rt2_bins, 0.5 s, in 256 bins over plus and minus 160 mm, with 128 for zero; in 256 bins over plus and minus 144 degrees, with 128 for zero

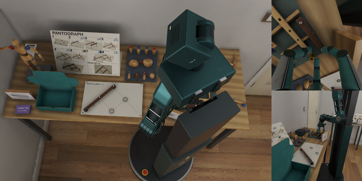R 123 -158 875, 2 9 -100, 6 99 9, 35, tips 0 -26 152, 22 13 152, -22 13 152. Base. Camera -245 355 2328, 36 -19 -92, -48 -88 0

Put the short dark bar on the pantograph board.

0 122 125 117 125 129 130 195 128 128 128 128 128 128 128 128 128 128 128 128
